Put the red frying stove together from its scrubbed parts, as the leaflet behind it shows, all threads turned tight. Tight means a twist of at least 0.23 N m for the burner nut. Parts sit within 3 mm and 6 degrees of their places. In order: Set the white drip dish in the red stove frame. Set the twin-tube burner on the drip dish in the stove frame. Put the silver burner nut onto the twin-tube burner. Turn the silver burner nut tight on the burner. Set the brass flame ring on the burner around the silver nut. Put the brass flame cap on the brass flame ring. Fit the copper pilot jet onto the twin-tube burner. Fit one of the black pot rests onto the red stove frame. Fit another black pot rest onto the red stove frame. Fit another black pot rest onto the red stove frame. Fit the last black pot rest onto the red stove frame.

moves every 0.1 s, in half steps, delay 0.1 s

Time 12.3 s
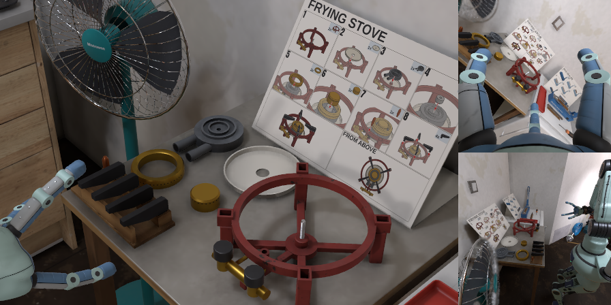C537 R447654419560509579578472444142t500418647i571541647m429541647e402570408

hold
B505500500
B518502500
B534503500
B545504500
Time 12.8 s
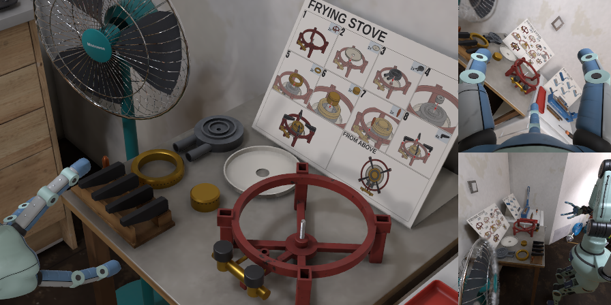C537 R450654421560508579578472444142t500418647i571541647m429541647e405570409

B548504500
B542504500
B528503500
B511501500
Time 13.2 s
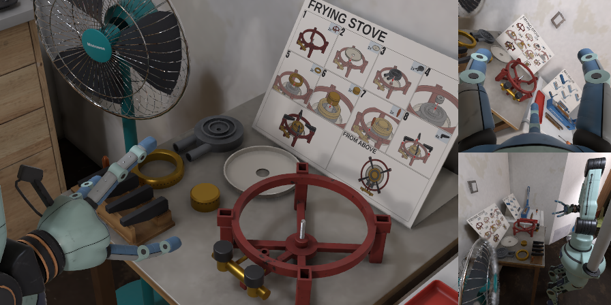C537 R469654432560509579578472444142t500418647i571541647m429541647e422570419

hold
hold
hold
hold
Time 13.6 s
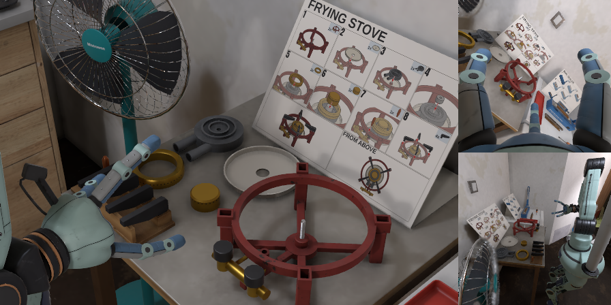C537 R468654432560509579578472444142t500418647i571541647m429541647e424570421

hold
hold
hold
Rt500498499i502501499m498501499
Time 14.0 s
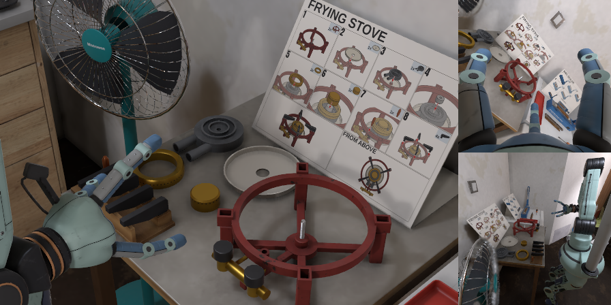C537 R469654432560509579578472444142t500418647i571541647m429541647e424570421

Rt500490495i509505495m491505495
Rt500481488i517510489m483510489
Rt500477483i521512484m479512484
Rt500482485i517510486m483510486
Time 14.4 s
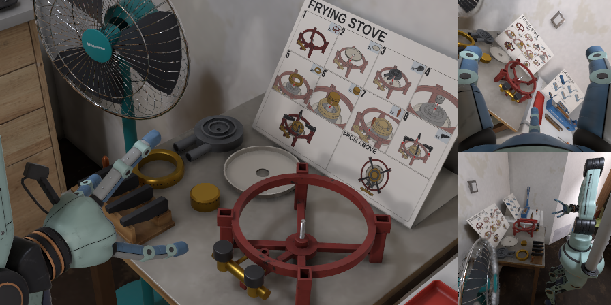C537 R469654432560509579578472444142t500404639i582547640m418547640e424570421

Rt500491491
Rt500497497
hold
Rt500501501i499500501m501500501
R501512514492488502500t500512510i488493508m512493508
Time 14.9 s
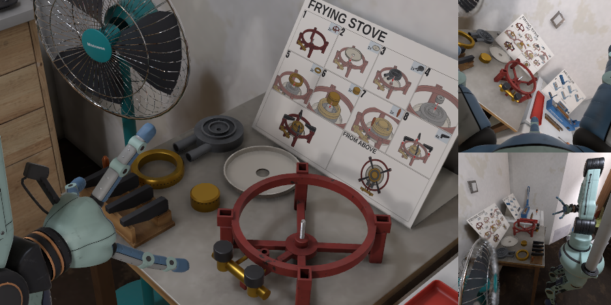C537 R469654432560509579578472444142t500391627i596555629m405555629e424570421

R504530536481470506500
R504540548473460508500t500512510i490494507m510494507
R503544551471456506500t500506504i491495507m509495507
R500544547470454504500t500506504i496498503m504498503
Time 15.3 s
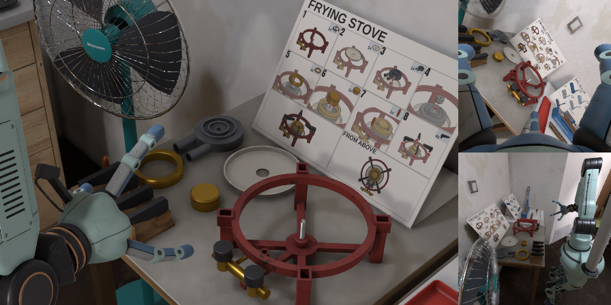C537 R469660439544521587588470463142t500403637i584549636m416549636e427570424

R498542539468454503500t500505503i496498503m504498503
R499540535467456499500t500503502i497498502m503498502
R503538532469456497500t500507503i489494505m511494505
R506536527468456495500t500502501i496498502m504498502
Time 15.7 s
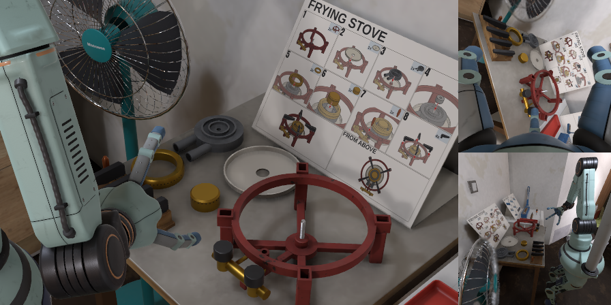C537 R468670448513542590594467502142t500409641i579546641m421546641e432570431

R509534525467456491500t500507503i491494504m509494504
R513530524469456488500t500497499i505502498m495502498
R517528523470456486500
R523524522472458484500t500496498
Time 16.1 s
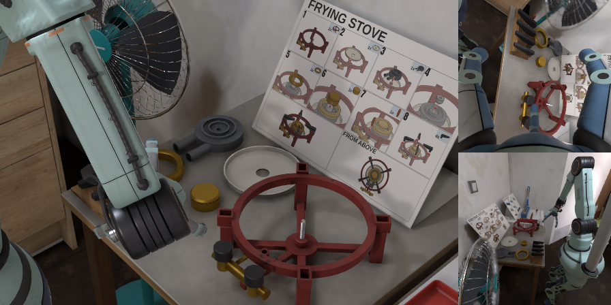C537 R469678453487562577585467541142t500414644i572541644m428541644e435570438

R527522521471458482500
R532518524473456479500i501501500m499501500
R537514527474456477500
R542508532478458476500
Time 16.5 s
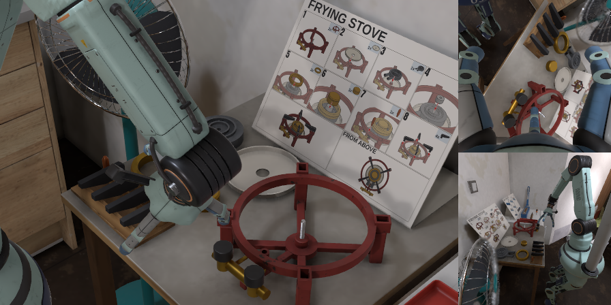C537 R475683457474579555561469573142t500410642i578545642m422545642e436570446

R547504537480458474500
R550500542480458472500
R553496548481458471500
R553492556485458468500
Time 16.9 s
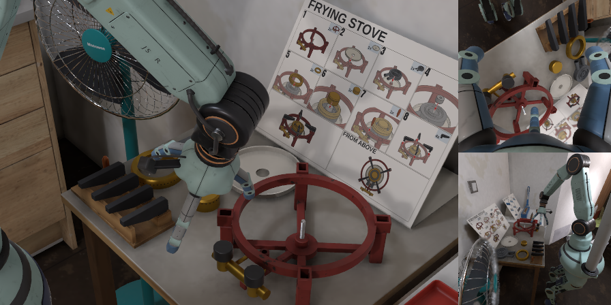C537 R486685464476591533528474592142t500410642i578545642m422545642e435569452

R555488566487458468500
R553482572489460468500
R552478581491460467500
R550474587493460469500
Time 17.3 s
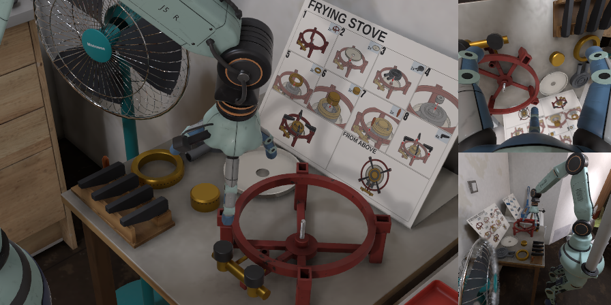C537 R498682477490598517492482598142t500410642i578545642m422545642e434569459

R544472591496462470500
R537470592498464472500
R531470594498464474500
R525474597499466476500
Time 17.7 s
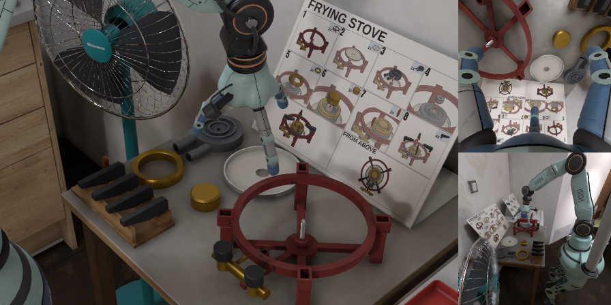C537 R509676497508599512460492591142t500410642i578545642m422545642e433569464

R520478600499466478500
R514490601499468484500
R512508600496470491500
R508542582491474504500
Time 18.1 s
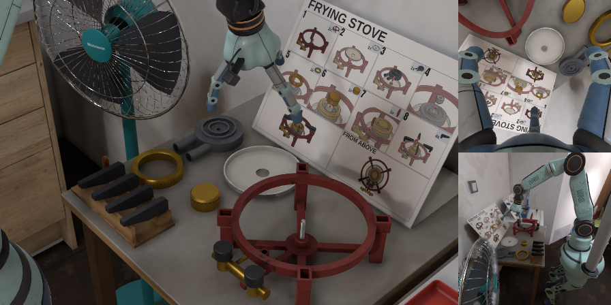C537 R514672518520597514438502578142t500410642i578545642m422545642e434571470

R504574554485484518500
R500590527483492524500
R495584507483496524500
R494556499488498519500
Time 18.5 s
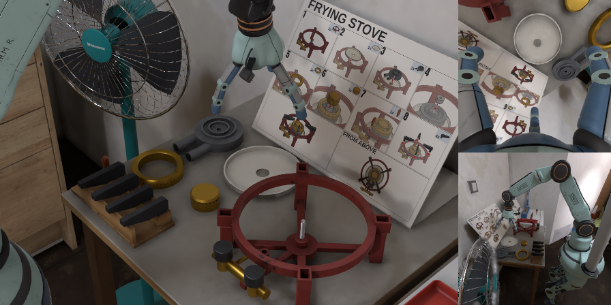C537 R515686531509599505428502569142t500410642i578545642m422545642e446582483

R498526498
R500506498
hold
hold
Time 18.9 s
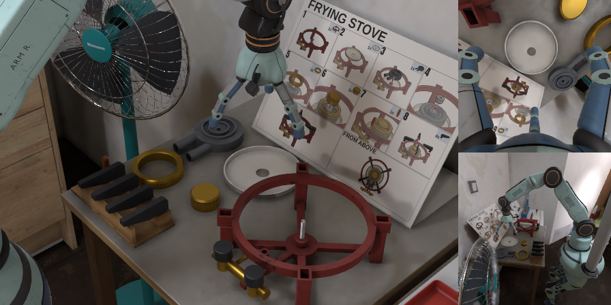C537 R514693531500600500427500568142t500410642i578545642m422545642e451587487

hold
hold
R502524498
R503548495
R507562494
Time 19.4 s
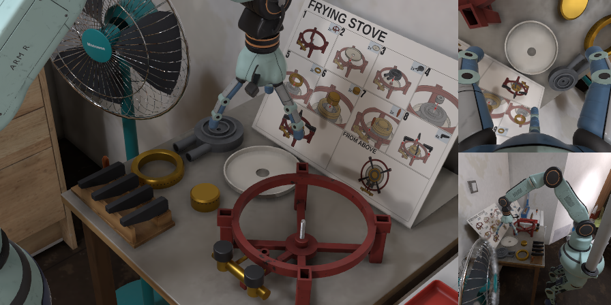C537 R514695530500600500427500568142t500410642i578545642m422545642e452588487

R507564494500502500500
R505568493
R505566493
R505562495
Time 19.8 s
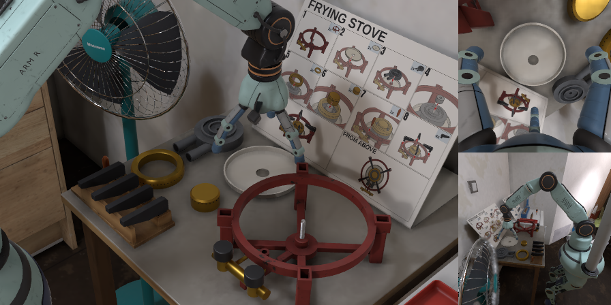C537 R515709529500600500427500569142t500410642i578545642m422545642e457594489

R505556495
R503546497
R502534500
R500518500
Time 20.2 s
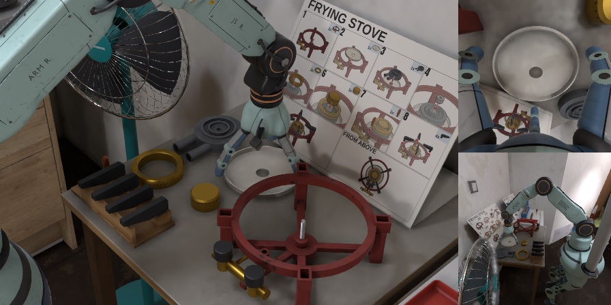C537 R516721528500600500427500569142t500410642i578545642m422545642e461600492

hold
hold
Rt500506504i494497504m506497504
Rt500512505i489494505m511494505
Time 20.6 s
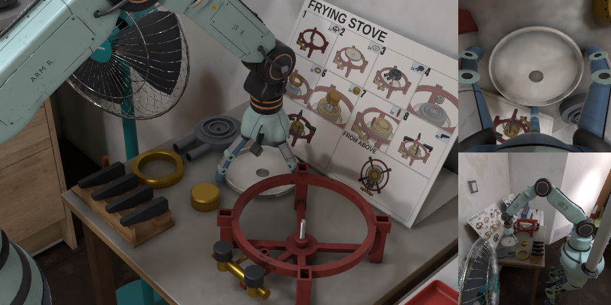C537 R516724528500600500427500569142t500410642i578545642m422545642e462602492

Rt500508503i498499501m502499501
Rt500503501i492495503m507496503
Rt500509503i480489506m519489506
Rt500519505i467481507m533481507
Rt500522505i467482507m533482507
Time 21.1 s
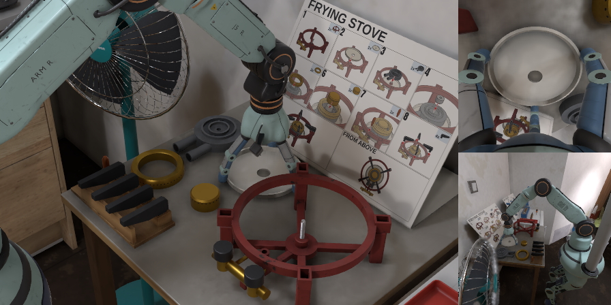C537 R516724528500600500427500569142t500419646i572542645m428541645e462601492

Rt500520504i470484506m530485506
Rt500516504i474486506m526487506
Rt500514504i477487507m523488506
Rt500512503i479489506m520490505
R500498500t500511503i482491506m518491505
R500476500m517492505
R500446500t500510503i483491505m516492505
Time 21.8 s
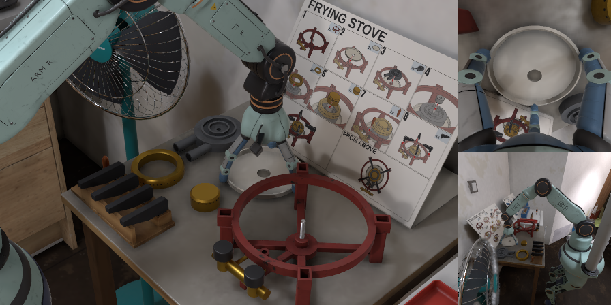C537 R516723528500600500427500569142t500419646i572540646m429540646e462601492

R498418500
R498400498
R502396491500502500500i484492505m516492505
R506404478500506500500
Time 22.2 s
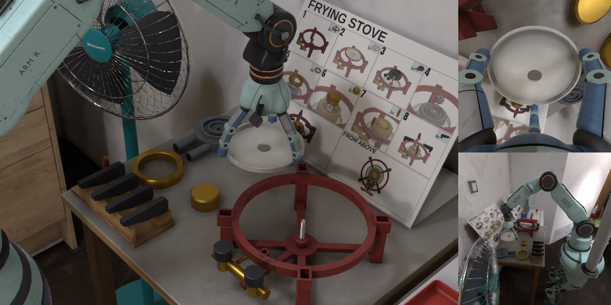C537 R516704528500600500428500569142t500418646i571540646m429540646e456593488

R512422450498516502500
R520442424498524502500
R525466409500528500500
R526482402500530500500
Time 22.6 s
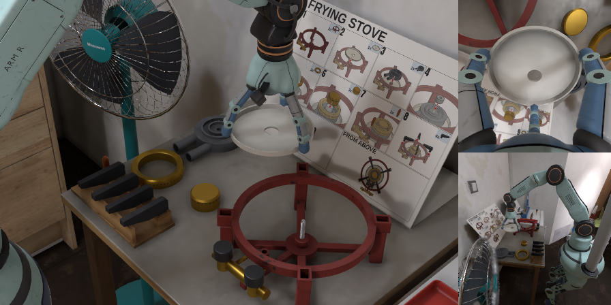C537 R519689515500600500437500578142t500419646i571540646m429540646e452585480

R527496398500532500500
R527506400500532500500
R527516400498532500500
R528522402498532500500
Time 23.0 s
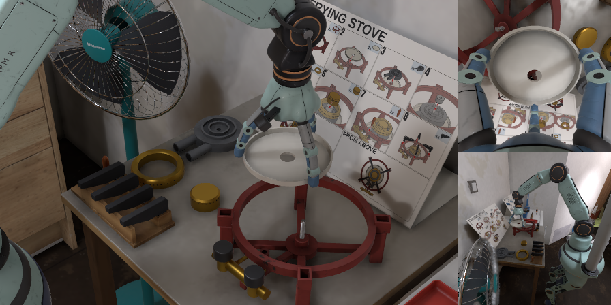C537 R524689493500600501458499591142t500419646i571540646m429540646e452582471

R524530405498530500500
R522536413498528500500
R516540441500520498500
R510538469500510498500
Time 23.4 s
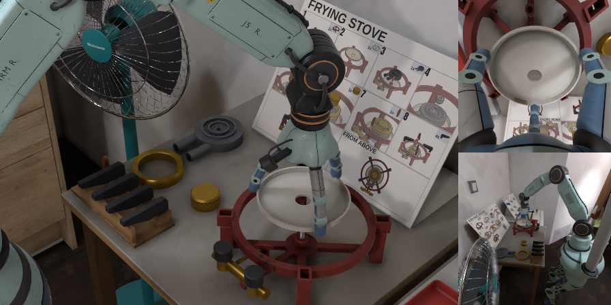C537 R529696474500600500478500598142t500418646i571540646m429540646e457584464

R504526489
R500510498
hold
hold
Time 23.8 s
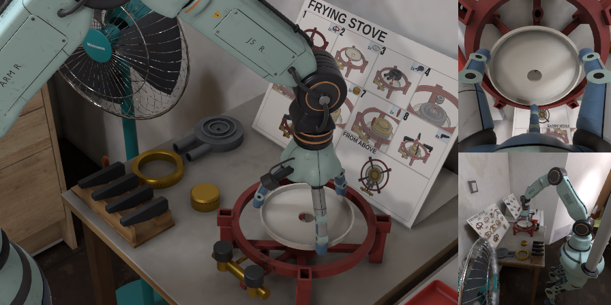C537 R530701471500600500481500598142t500419646i571540646m429540646e460586463

hold
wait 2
R496502501
R493506504
R495520503
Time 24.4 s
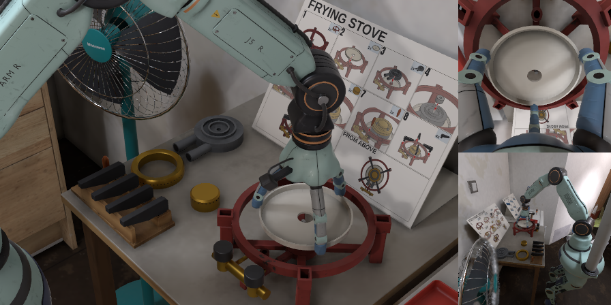C537 R529701471500600500481500598142t500419646i571540646m429540646e459586463

R498536500
R500544498
R500540498
R500530500
